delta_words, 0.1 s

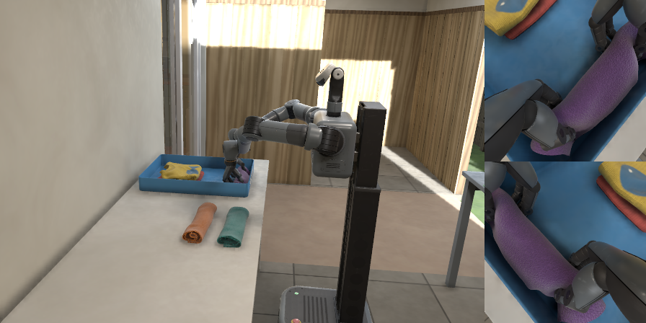R 22 770 2193, 62 78 -6, -78 60 -20, 17, tips 18 31 123, 25 64 124, 6 64 124, -14 60 121. L 8 771 2024, 63 78 -6, 72 -60 -34, 13, tips 16 -31 124, 25 -61 124, 6 -61 124, -14 -58 121. Base. Camera 1605, 1 30 95, 100 -3 0

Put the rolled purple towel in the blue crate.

R left 4 up 1 away 1 tipleft 3 open 10t499492500i501506500m500507500r499509500 L left 3 away 1 tipleft 3 open 11t501508500i501491501m500491501r499489500 B500500500
